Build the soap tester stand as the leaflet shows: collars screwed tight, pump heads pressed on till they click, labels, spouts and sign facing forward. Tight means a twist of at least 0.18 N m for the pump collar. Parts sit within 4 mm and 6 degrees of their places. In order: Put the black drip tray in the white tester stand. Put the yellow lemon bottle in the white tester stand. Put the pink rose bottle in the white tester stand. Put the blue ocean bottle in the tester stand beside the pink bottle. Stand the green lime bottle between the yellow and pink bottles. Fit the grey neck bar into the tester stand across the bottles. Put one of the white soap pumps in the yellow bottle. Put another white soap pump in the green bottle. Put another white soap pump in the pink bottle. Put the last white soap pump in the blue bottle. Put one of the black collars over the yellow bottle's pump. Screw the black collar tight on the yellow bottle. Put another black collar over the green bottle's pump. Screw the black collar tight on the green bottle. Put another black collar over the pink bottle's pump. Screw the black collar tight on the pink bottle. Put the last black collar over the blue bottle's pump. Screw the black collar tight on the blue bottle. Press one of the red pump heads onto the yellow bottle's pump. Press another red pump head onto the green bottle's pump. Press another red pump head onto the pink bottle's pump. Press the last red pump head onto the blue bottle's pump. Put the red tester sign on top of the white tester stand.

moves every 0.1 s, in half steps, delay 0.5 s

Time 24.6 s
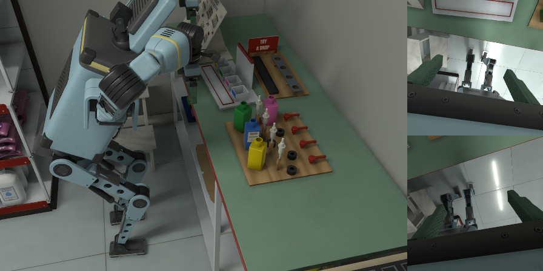C542 R489702532500600500517500401110e447652467 L487688626501600500516500401110e450663688

hold
R500496500 L500496500e506504499
R500484500e503492496 L498484500e516506499
R498472500e505480495 L498472500e523500498
R500460500500500498500e503468496 L498460500e519488495
R500450500e498462500 L498450500500500498500e512474492
R498446500e498460502 L498446500e502464490
R498454500e498460502 L500454500e497460493
R500460500e496460499 L500460500e495458495
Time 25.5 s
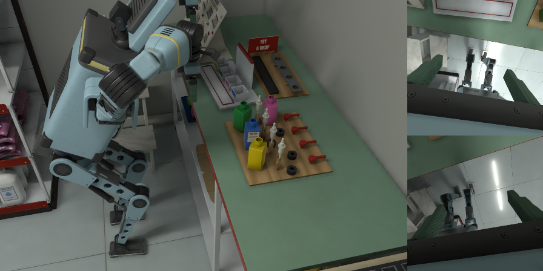C542 R489700532500600500517500401110e447651467 L486685626501600500516500401110e451664688

R500460500e496460499 L500460500e492458497
R498458500e496458501 L498458500e492458497
R498458500500500498500e494456501 L498458500e494458497
R500458500e494454501 L500458500e492458497
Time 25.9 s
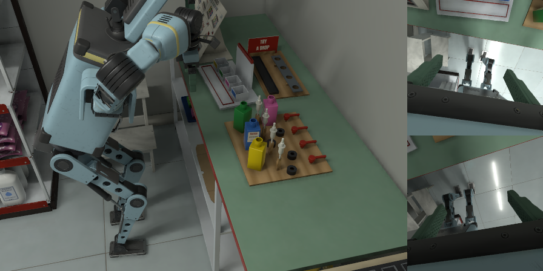C542 R488689532501600500517500401110e447643467 L486674626502600500516500401110e454659686

R500460500e495454503 L500460500e492458497
R500460500e495454503 L500460500e492460497
R502462500e495452505 L502462500e491460494
R502468500500500502500e497454506 L502468500e490462496
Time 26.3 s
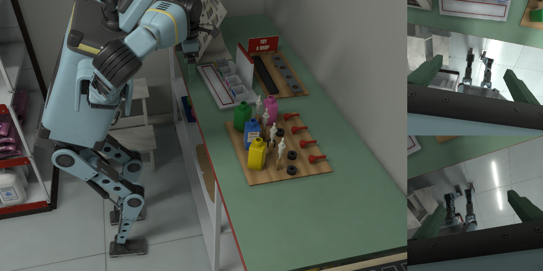C542 R488680532501600500517500401110e446634467 L486665626502600500516500401110e452649685

R502482500e501460504 L504484501e492470499
R504498501500500502500 L506500501500500502500
hold
L504504503
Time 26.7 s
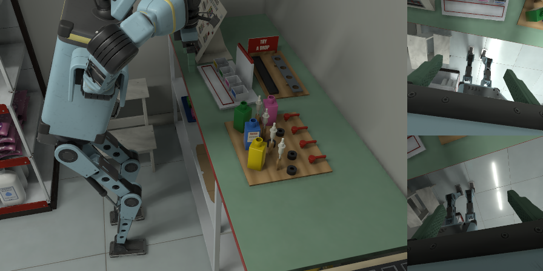C542 R488670532502600500517500401110e445624468 L486655626502600500516500401110e451640685

hold
R498496500
hold
B502498495
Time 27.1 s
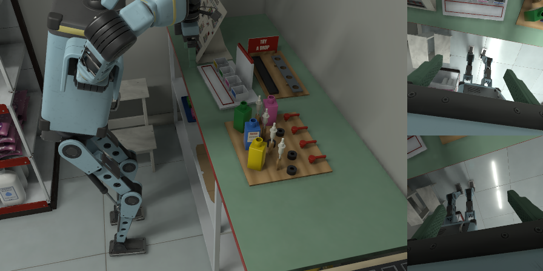C542 R489668532500600500517500401110e444615469 L486653626501600500516500401110e449634684

B506495485
B511491472
B515487461
B519484451
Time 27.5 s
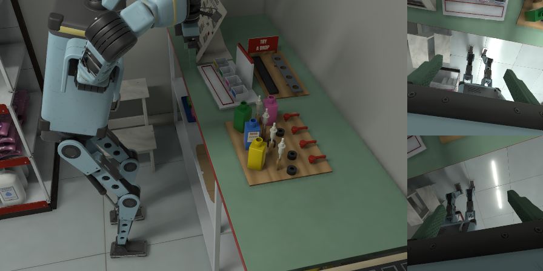C542 R489668532501600500517500401110e445616469 L487653626501600500516500401110e449635684

B523481443
B525478436
B527476430
B528475425
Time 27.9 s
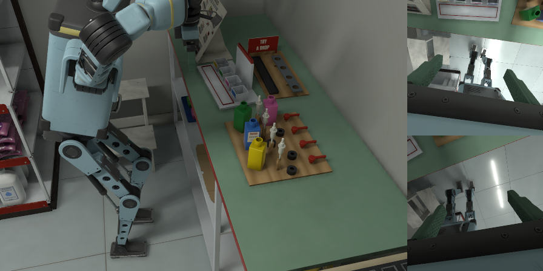C542 R489667525501600500511499401110e443616465 L493653619501600500510499401110e457634680

B529474423
B529473424
B529474426
B527476429
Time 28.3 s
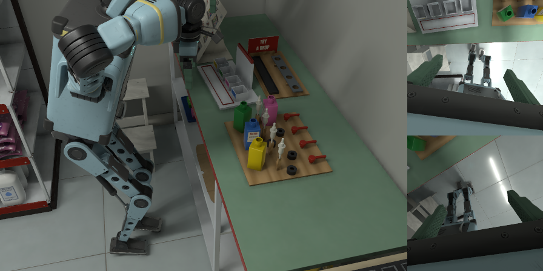C542 R490667500501600500493500400110e433616451 L510653592501600499492500400110e484634660

B525478433
B523480440
B520483449
B516486459
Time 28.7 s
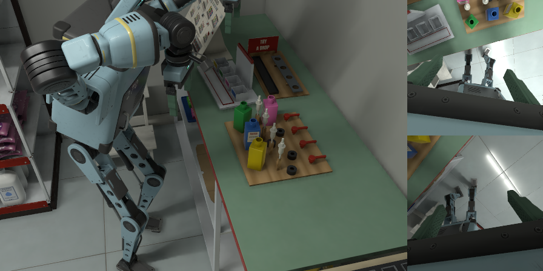C542 R483668469500600500470500405110e417616434 L525653554501600500469500405110e514634627

B512490470
B507494481
hold
hold
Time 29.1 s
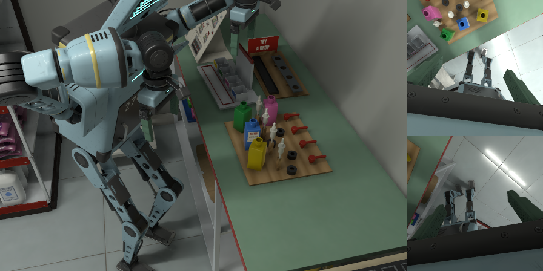C542 R472668445500600500452500412110e400616424 L529653520500600500451500413110e534634592

hold
hold
hold
L499500498
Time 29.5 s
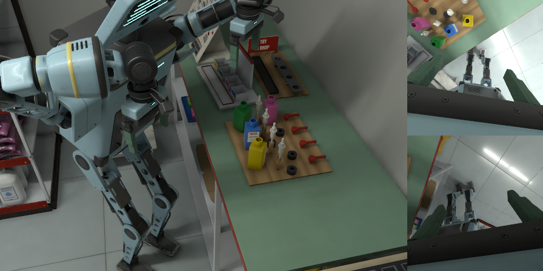C542 R466668435500600500445500417110e391616420 L529653505500600500444500417110e541634574

hold
hold
hold
hold
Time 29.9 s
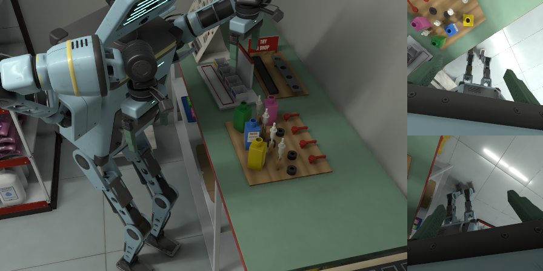C542 R466667436500600499445500417110e390616420 L529653506501600499444500417110e541634574

E502500
E517501
E545503
E579505
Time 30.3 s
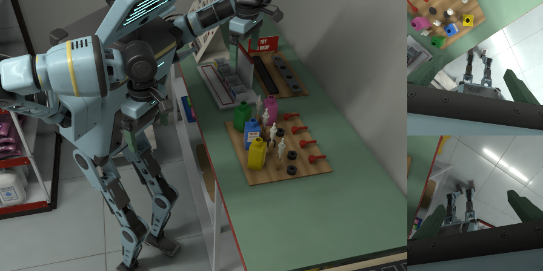C542 R466667436500600499445500417110e390616420 L529653506501600499444500417110e541634574

E609507
E629508
E635509
E627508
E606507
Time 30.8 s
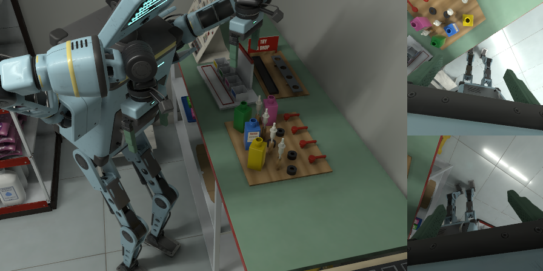C542 R466667436500600499445500417110e390616420 L529653506501600499444500417110e541634574

E573505
hold
hold
hold
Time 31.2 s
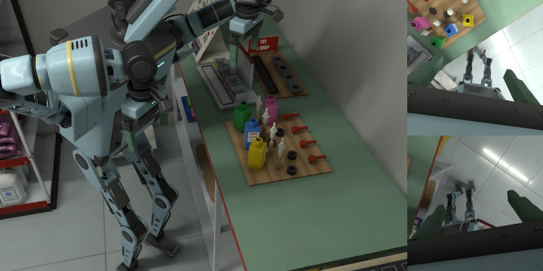C542 R466667436500600499445500417110e390616420 L529653506501600499444500417110e541634574

hold
hold
hold
hold
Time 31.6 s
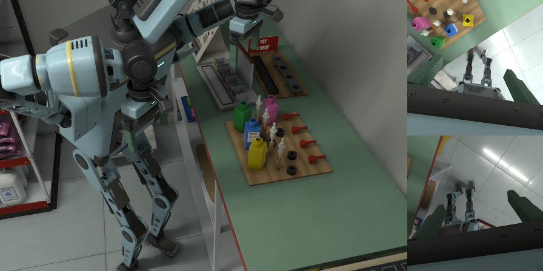C542 R466667436500600499445500417110e390616420 L529653506501600499444500417110e541634574

L505512515500492500460e501498524
L514526534500482500460e500494552
L528548563500466500460e500498589
L536568591500452500472e505520613
L544580609499442502500e507546624
L549586618499436502500
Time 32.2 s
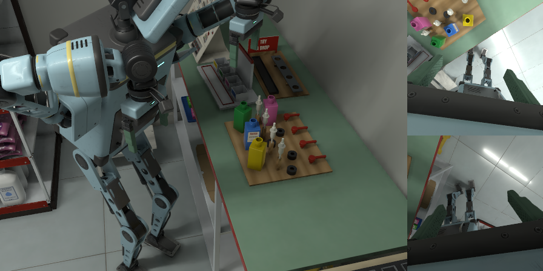C542 R466667436500600499445500417110e390616420 L529653507501600499445500417110e541634574

L550588620502434501500
L548586619502436501500
L546586619502436501500
L547588621502434501500
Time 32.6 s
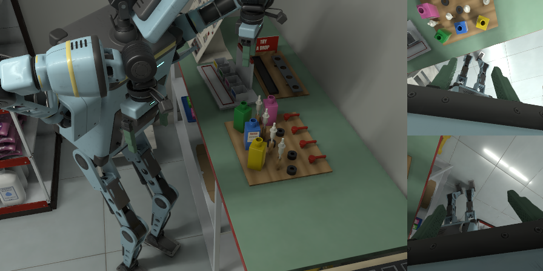C542 R466667436500600499445500417110e390616420 L536665522501600499471500404062e542635592

L548588619502434501500
L548588619500436500500
L548590619502436501500
L550592620503434499500
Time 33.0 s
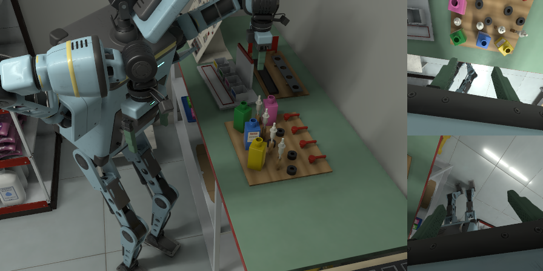C542 R466667436500600500445500417110e390616420 L547685548500600499521499402062e540651619

L550598620503434499500
L550602620501434498500
L550598620501434498500e449530529
L549584618503436499500e464524520
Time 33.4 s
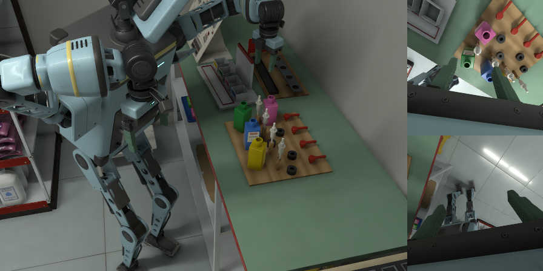C542 R466667436500600500445500417110e390616420 L558704575500600499566499425062e528668641

Re500498500 L547562610503440499500e478516511
L544538598501446498500
L534520570501462498500
L520514545502476501500
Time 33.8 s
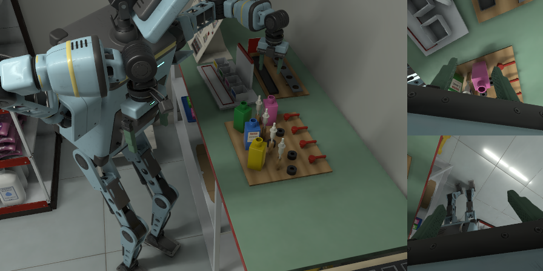C542 R466667436500600499445500417110e390616420 L569726601500600499594500467062e514678653

L512502518501490498500
hold
hold
hold
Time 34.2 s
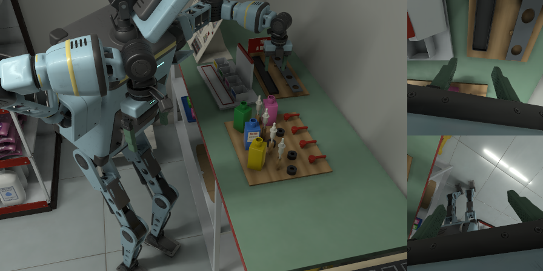C542 R466667436500600499445500417110e390616420 L578738624499600500600501510062e508682656

hold
L503498499
L503498499
hold
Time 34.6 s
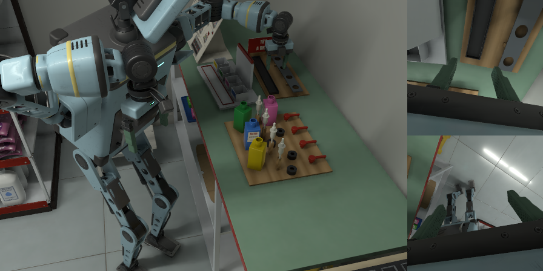C542 R466667436500600499445500417110e390616420 L580739628500600500599500516062e508682656

hold
L498500510
L495502524
L490508546500498500500
L487516564
L484534576e468516510
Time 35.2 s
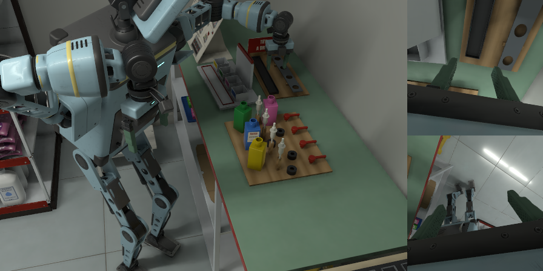C542 R466667436500600499445500417110e390616420 L580739628500600500599500516062e508682656

L484554582501500498500e468518510
L483572582e473512508
L484580576e483508504
L486580559
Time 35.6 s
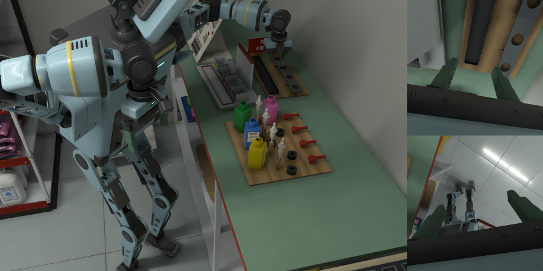C542 R466667436500600499445500417110e390616420 L579740635500600500599500517062e506682657

L492570540
L497550518
L498530506
L499514502
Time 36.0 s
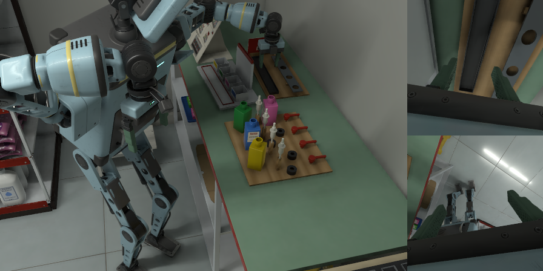C542 R466667436500600499445500417110e390616420 L576753653501600500599499517062e499685660

L500504500
hold
hold
hold
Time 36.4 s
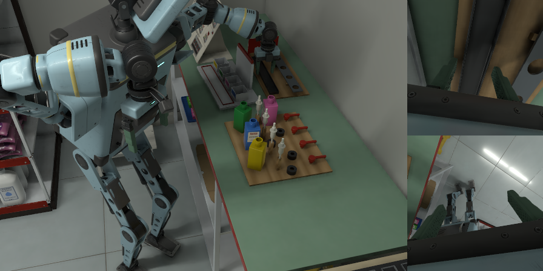C542 R466667436500600499445500417110e390616420 L574767660500600500599500517062e501686659

hold
hold
L498502499
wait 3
L500500500500500500460
L500500500500500500460
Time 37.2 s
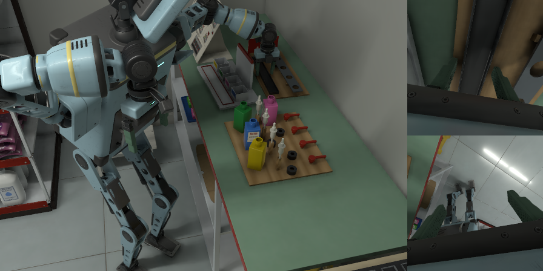C542 R466667436500600499445500417110e390616420 L574768660501600500599499517062e501686659

L500500500500500500460
L500500500500500500490
L500490500500500500490
L500472500500500500490
L500446500e480504507
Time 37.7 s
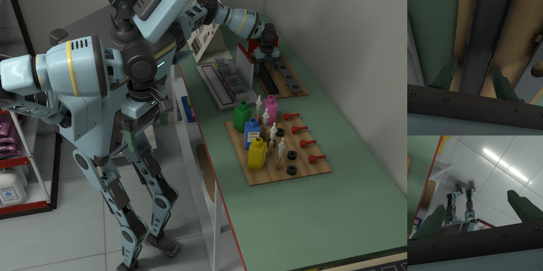C542 R466667436500600499445500417110e390616420 L574768660501600500599499517054e501686659

L500416500e479502509
L501396498e484496508
Re500500500 L499392497e490492504
L488394493e483494504
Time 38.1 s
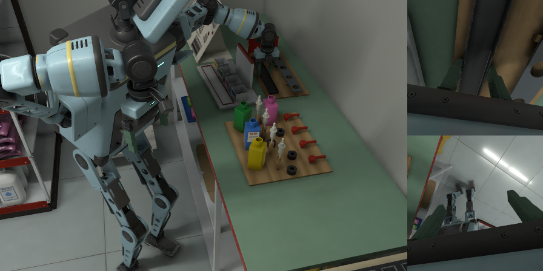C542 R466667436500600499445500417110e390616420 L574767660501600500599499517044e501686659

L467396486499496502500e471500507
L438412477e449498514
L412442468499494502500e421484519
L393468460499492502500e404476519
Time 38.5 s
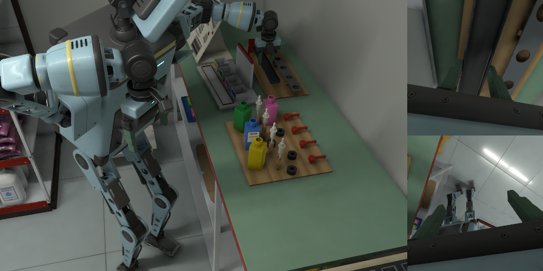C542 R466667436500600499445500417110e390616420 L574750660501600500599499517044e496686661

L385488455499492502500e391470513
L383502454497492501500e390478504
L381512453497494501500e389496495
L386534455497494501500e393512486
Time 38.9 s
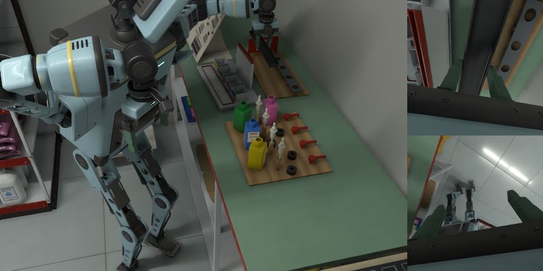C542 R466668436500600499445500417110e391616420 L566728657501600501598499519044e489685663

L396568459497494503500e400520480
L417594466497494503500e420514480
L446602478e453478489
L470590490500498500500e486460498
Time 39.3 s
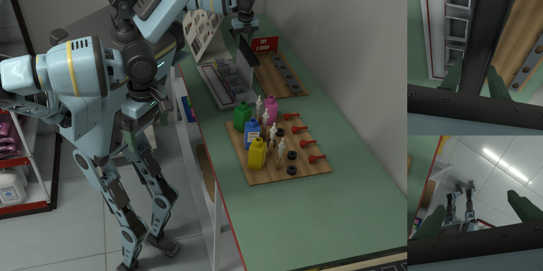C542 R466668436500600499445500417110e391616420 L542725649501600501597499525044e466680666

L486564497e507466503
L496536498e511476505
L500514500
hold
